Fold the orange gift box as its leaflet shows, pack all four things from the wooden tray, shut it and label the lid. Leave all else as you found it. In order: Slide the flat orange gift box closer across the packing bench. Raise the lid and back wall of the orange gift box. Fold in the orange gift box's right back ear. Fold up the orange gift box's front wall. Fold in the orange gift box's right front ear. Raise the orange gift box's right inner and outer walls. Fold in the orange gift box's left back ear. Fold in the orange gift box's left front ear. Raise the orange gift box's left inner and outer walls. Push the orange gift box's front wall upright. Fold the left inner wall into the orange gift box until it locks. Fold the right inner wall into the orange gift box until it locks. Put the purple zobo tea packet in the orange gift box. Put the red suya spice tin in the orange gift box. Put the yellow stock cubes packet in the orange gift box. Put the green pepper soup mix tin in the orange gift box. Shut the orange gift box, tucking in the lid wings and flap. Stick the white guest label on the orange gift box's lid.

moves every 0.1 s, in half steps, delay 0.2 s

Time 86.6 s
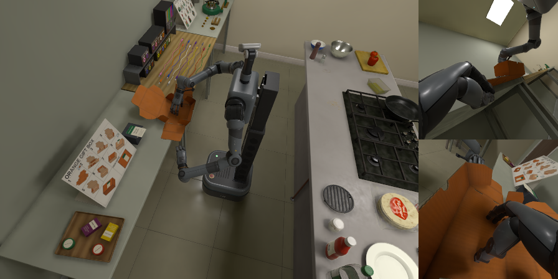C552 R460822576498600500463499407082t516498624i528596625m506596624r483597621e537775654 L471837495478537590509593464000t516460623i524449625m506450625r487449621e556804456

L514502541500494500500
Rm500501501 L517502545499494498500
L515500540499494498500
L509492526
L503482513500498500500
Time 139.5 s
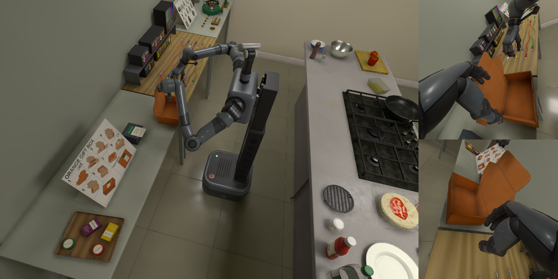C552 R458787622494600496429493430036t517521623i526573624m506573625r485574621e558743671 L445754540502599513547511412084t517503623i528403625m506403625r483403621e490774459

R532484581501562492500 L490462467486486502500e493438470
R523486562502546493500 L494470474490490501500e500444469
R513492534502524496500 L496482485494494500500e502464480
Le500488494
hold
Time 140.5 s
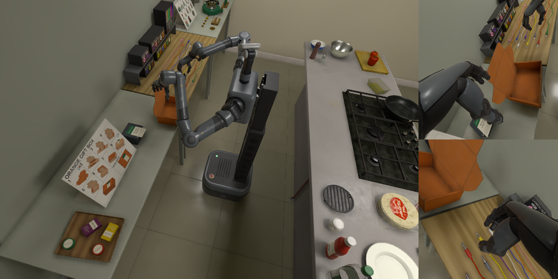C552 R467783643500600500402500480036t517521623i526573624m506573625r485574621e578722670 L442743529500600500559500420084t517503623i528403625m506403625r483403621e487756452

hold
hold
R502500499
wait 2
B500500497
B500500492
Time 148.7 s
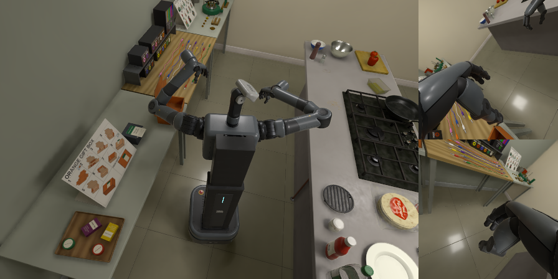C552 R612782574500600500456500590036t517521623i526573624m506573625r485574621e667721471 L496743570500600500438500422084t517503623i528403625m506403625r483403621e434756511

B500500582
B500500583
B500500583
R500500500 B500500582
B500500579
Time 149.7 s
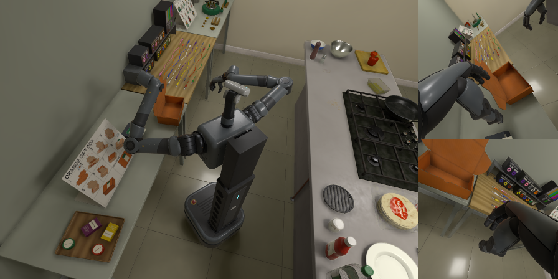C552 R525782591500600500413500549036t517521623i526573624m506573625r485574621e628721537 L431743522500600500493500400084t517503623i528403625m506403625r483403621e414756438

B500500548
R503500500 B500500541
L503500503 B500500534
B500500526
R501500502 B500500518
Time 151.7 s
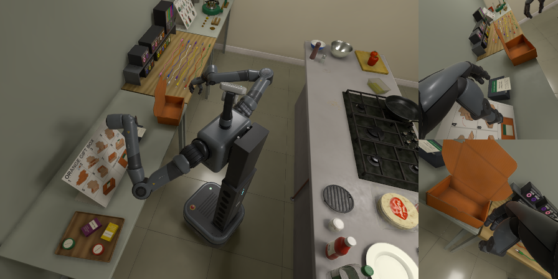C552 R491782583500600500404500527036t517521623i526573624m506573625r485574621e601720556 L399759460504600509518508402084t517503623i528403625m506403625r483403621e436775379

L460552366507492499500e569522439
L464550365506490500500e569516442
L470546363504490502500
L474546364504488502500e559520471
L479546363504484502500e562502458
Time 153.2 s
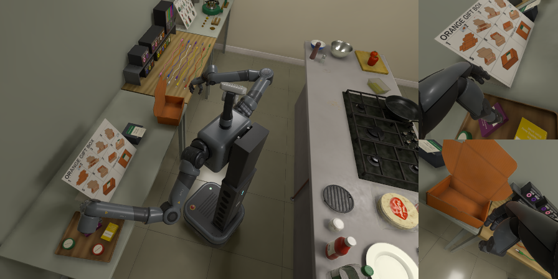C552 R491782583500600500404500527036t517521623i526573624m506573625r485574621e601721556 L373801358498600509562508422084t517503623i528403625m506403625r483403621e467781356

L476522478490490498500
L492506494
L498500501498500501500
hold
L500504503t500496500i500503500m500503500r500504500
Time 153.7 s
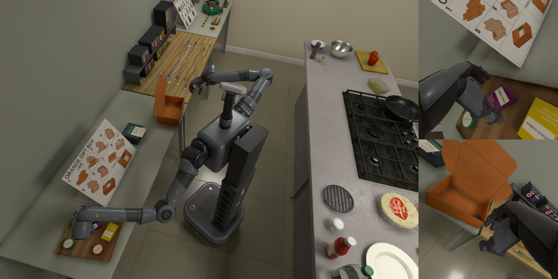C552 R491782583500600500404500528036t517521623i526573624m506573625r485574621e601721555 L365808349500600500570500428084t517503623i528403625m506403625r483403621e461777356

L500520503t500490500i499509500m500508500r501510500
L500536503t500487500i499512500m500512500r501513500
L498546504t500487500i499512500m500512500r501513500
L498548504t500488500i499512500m500512500r501512500
L500540503t500489500i499511500m500512500r501510500
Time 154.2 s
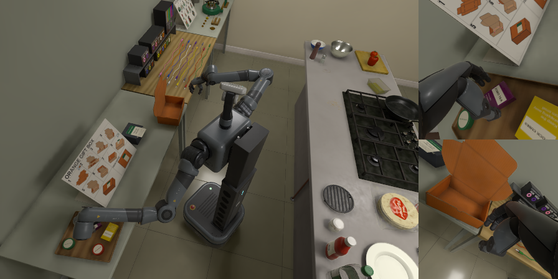C552 R491782583500600500404500527036t517521623i526573624m506573625r485574621e601721556 L365813349500600500569500428062t517492623i527414625m506413625r484414621e462779357

L501526502t500498500i500501500m500501500r500504500
L504520499t500495500i500501500
L503520497
hold
Lt501494500i500503500m500501500
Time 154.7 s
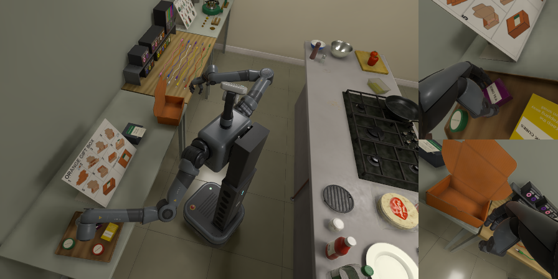C552 R492782583500600500404500528036t517521623i526573624m506573625r485574621e601721556 L365819350499600500569501428050t516486624i527420625m506420625r485424620e462781358

Lt501490499i500506499m500504499r500501501
Lt501489499r500502501
Li499506500
Lm500503500
Lr500502500
L502512499t502489499
L502488499
L501456502
L502426512t501489499i499508499m500504500r500502500
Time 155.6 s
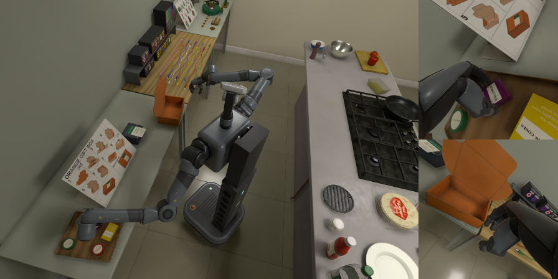C552 R491782583500600500404500528036t517521623i526573624m506573625r485574621e601721556 L366818350500600500569500428048t517485624i526421625m506421625r485425621e463781358

L509414523500502500500
L517416548500506500500
L523424570500510500500
L527424587500512497500
L530420598502514499500
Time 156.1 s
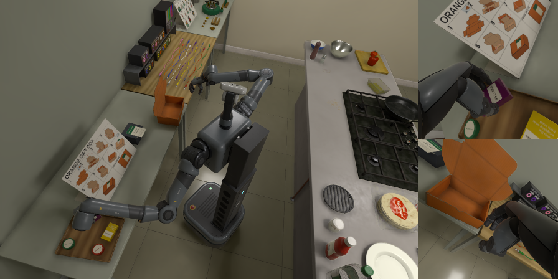C552 R491782583500600500404500528036t517521623i526573624m506573625r485574621e601721556 L368799358499600500567500426047t517485624i526421625m506421625r485426621e463778356

L533416603502514499500
L534416605502514499500
L535420607502514499500e479482500
L536426608502514499500
L541432610500514500500e475472498
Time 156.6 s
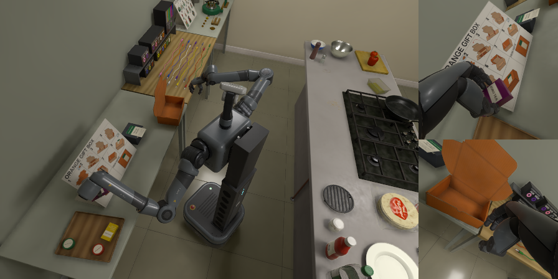C552 R491782583500600500404500528036t517521623i526573624m506573625r485574621e601721556 L376777384500600500558500418047t517485624i526421625m506421625r485426621e462778356

L542436614502516499500e478458490
L544438617502516499500e469452495
L546442616502514499500
L548448619503514500500
L550456621503516500500
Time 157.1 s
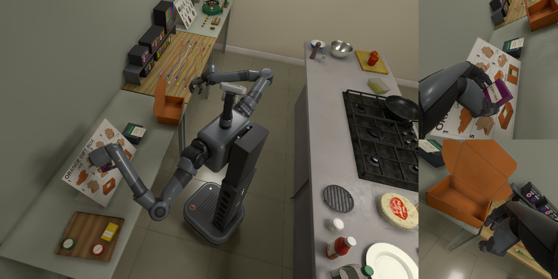C552 R491782583500600500404500528036t517521623i526573624m506573625r485574621e601721555 L388760414500600499546499411047t517485624i526421625m506421625r485426621e455768355

L552462621502516499500
L554468622502514499500
L556476622503514500500e457440526
L556482622503514500500e458432531
L555490621503512500500
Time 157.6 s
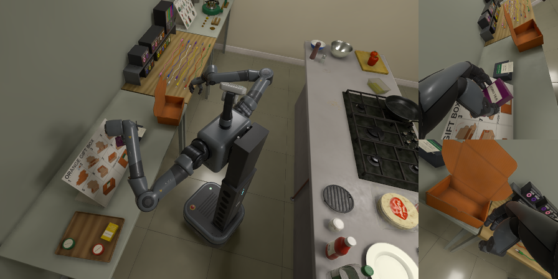C552 R491782583500600500404500528036t517521623i526573624m506573625r485574621e601721555 L403749450500600499532499405047t517485624i526421625m506421625r485426621e440751361

L554498617503512500500
L549504605504510499500e470430541
L543508592504506499500e451502565
L542514593504508499500e439546586
L545522606503510500500e439546604
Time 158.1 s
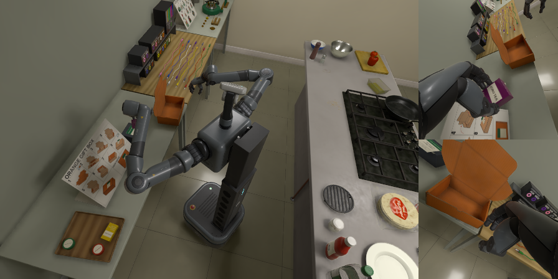C552 R491782583500600500404500528036t517521623i526573624m506573625r485574621e601721556 L417748477500600499523499403047t517485624i526421625m506421625r485426621e433733369

L554530617503508500500e449534614
L560536620503508500500e462530619
L558544618503508500500
L552552614
L547556612502504499500
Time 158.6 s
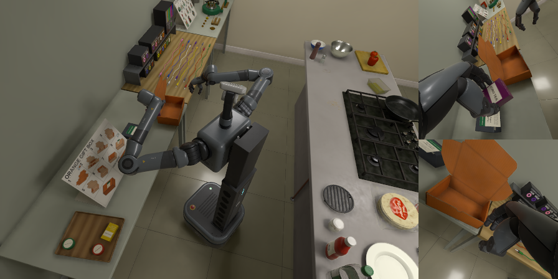C552 R491782583500600500404500528036t517521623i526573624m506573625r485574621e601720556 L431756506500600499515499401047t517485624i526421625m506421625r485426621e419743397

L545560612
L543566613
L540568613
L535570612503498500500
L526572611503496500500
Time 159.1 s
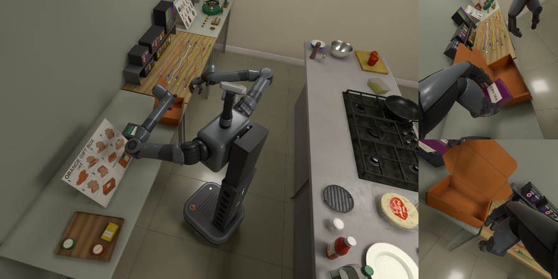C552 R491782583500600500404500528036t517521623i526573624m506573625r485574621e601720556 L445772537501600499512499401047t517485624i526421625m506421625r485426621e419751428

L519574612503492500500
L509570613503490500500
L500562608503488500500
L494548589503488500500
L493536563503490500500
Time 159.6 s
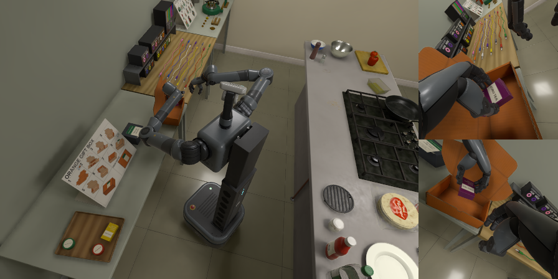C552 R491782583500600500404500528036t517521623i526573624m506573625r485574621e601720556 L451791567501600499518499402047t517485624i526421625m506421625r485426621e430756454

L493518532
L492504509
hold
hold
hold
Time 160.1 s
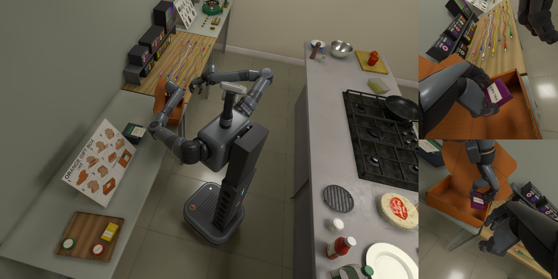C552 R491782583500600500404500528036t517521623i526573624m506573625r485574621e601720556 L451797579500600500523500403047t517485624i526421625m506421625r485426621e440757466

hold
L497500500
hold
L497500500t500489498i500507499m500504498
hold
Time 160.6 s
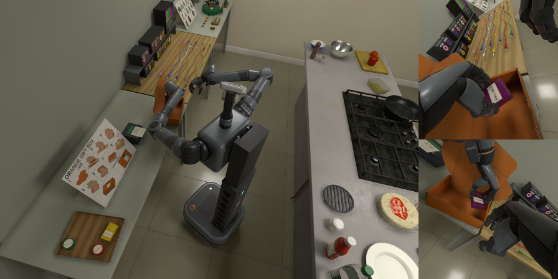C552 R491782583500600500404500527036t517521623i526573624m506573625r485574621e601720556 L450797579500600500523500403047t517485624i526421625m506421625r485426621e440757465

hold
L500502500
L500522500
L499546498e502514499
L499566498
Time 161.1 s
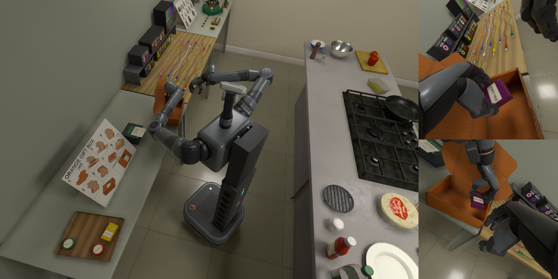C552 R491782583500600500404500528036t517521623i526573624m506573625r485574621e601720556 L450799579500600500523500403047t517485623i526422625m506422624r485426621e440758465

L499574498
L500570500500502500500
L500558500
L500542500
L500530500
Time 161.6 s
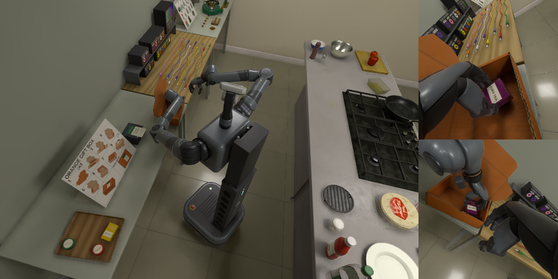C552 R491782583500600500404500527036t517521623i526573624m506573625r485574621e601721555 L450816579501600500522500403047t517485623i526422625m506422624r485426621e442763465

L500524497t501492500i500503500m500500501r500499501
hold
hold
hold
Lt500494500i500503500m500501500r500500501
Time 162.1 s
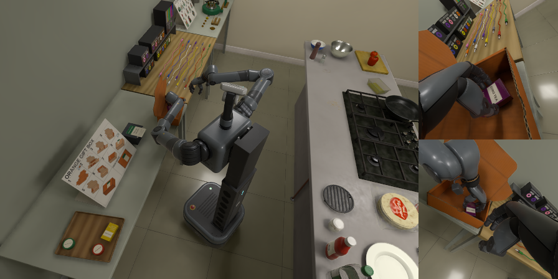C552 R492782582500600500404500527036t517521623i526573624m506573625r485574621e601720556 L450818579499600502522502402048t517486624i526422625m506422624r485426620e444766465

Lt500498500i500501500r500500501
Lt500501500i500499500m500499500r500499500
Lt500501500m500498500r500498500
Lt500501500i500498500m500497500r500497500
Lt500502500i500497500m500497500r500496501
Lt500505500i501494500m500495500r499490502
Lt500510500i501489500m500490500r499485502
L499518498t500513500i501486500m500486500r498477503
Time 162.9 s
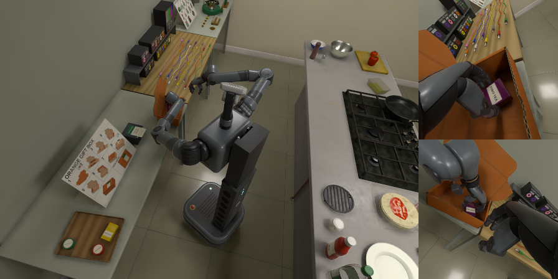C552 R492782583500600500404500528036t517521623i526573624m506573625r485574621e601721556 L450819579499600502522502402054t517489624i527420625m506419624r485426618e444766465

Lt500511500i501488500m500487500r498479500
Lm500492500r499488500
Lt500502500i500498500m500497500r500498500
Lr500503500
L500490500
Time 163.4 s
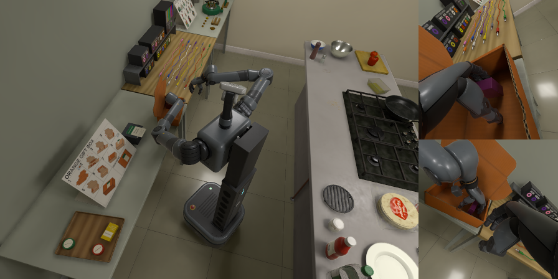C552 R491782583500600500404500528036t517521623i526573624m506573625r485574621e601721555 L450821579500600500522500402086t516505624i528402625m506402625r483399621e444766465

L500478500
L500456500
L499436498
L500418497e480462501
L502412493
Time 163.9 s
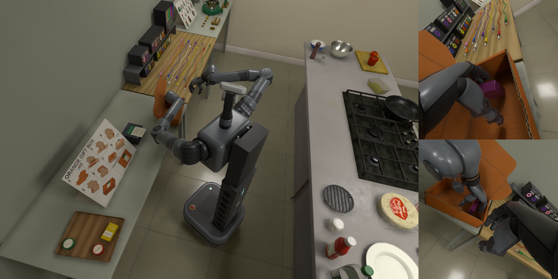C552 R491782583500600500404500528036t517521623i526573624m506573625r485574621e601721556 L450816579500600500522500403087t516505624i528402625m506402625r483402621e443764465

L499420477496500498500
L499432456495502497500
L500436429494502492500
L500438403491502489500
L496436383488504489500e445484423
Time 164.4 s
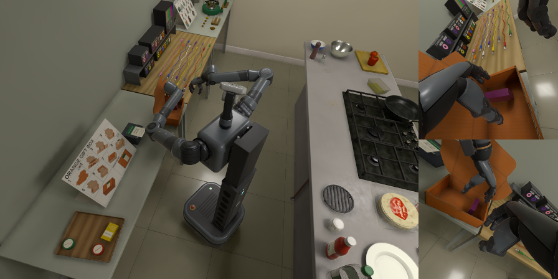C552 R491782583500600500404500527036t517521623i526573624m506573625r485574621e601721555 L450793572502600498522498402087t516505624i528402625m506402625r483402621e434756459

L492432373487504490500e448480413
L487432367488502492500e454480408
L480436365488502492500
L472440364489500493500
L465444362490500495500
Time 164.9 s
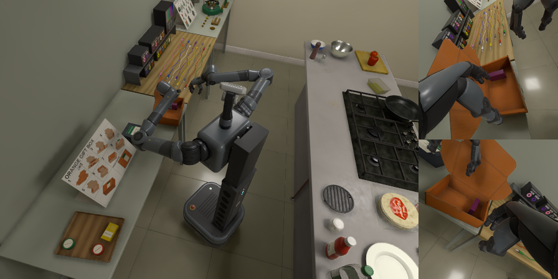C552 R491782583500600500404500527036t517521623i526573624m506573625r485574621e601721555 L448777543509599490519489403087t516505624i528402625m506402625r483402621e422753440

L457450363490498495500
L452456363492498496500
L448462364494496500500
L443470365496494501500
L438476364496494501500
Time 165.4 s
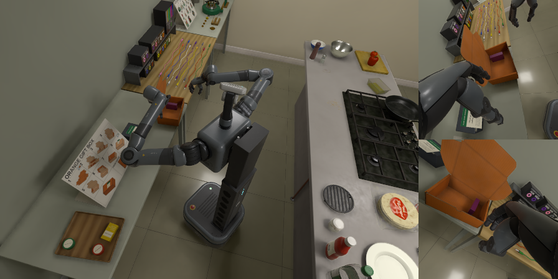C552 R491782583500600500404500527036t517521623i526573624m506573625r485574621e601721555 L438762506513598484520481404087t516505624i528402625m506402625r483402621e417748409

L436482366497494503500
L441490377498494504500
Re500498500 L446496393498494504500e557504415
L446500396498492504500e546552443
L436508384501490504500
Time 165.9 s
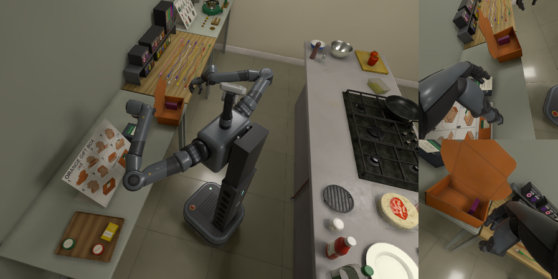C552 R491782583500600500404500527036t517521623i526573624m506573625r485574621e601721555 L421756471512598484526481405087t516505624i528402625m506402625r483402621e430739373

L429514369502490506500
L429520361502488506500
L434526360502486506500e564564464
L438534361502486506500e570536456
L441538362502486506500e572524458
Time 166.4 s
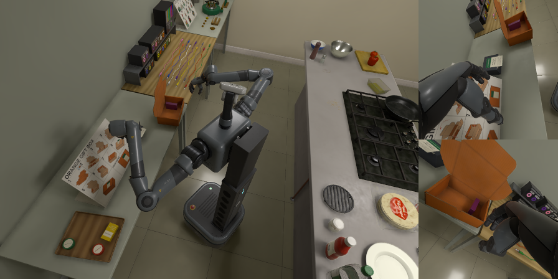C552 R491782583500600500404500528036t517521623i526573624m506573625r485574621e601720555 L404759439509599488535486407087t516505624i528402625m506402625r483402621e444760360

L445542361504486507500e563528473
L448548358504486507500
L454556358502486506500
L461560360502486506500
L468562360504486505500
